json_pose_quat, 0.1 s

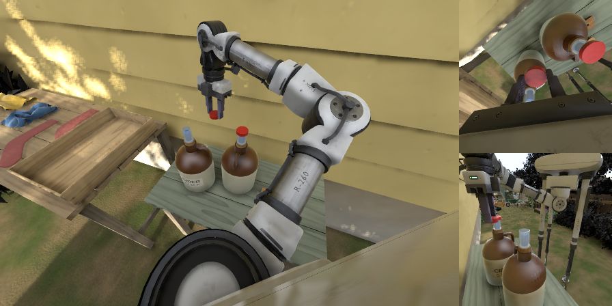R 723 -114 363, -4 5 -100, -84 -55 1, 42. Camera 245 -23 687, 63 -19 -75, -29 -96 0
{"arm": {"position": [0.723, -0.114, 0.363], "rotation": [0.012, -0.878, 0.477, 0.032], "gripper": 0.042}}

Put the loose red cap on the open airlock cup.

{"arm": {"position": [0.715, -0.058, 0.371], "rotation": [0.014, -0.879, 0.476, 0.033], "gripper": 0.039}}
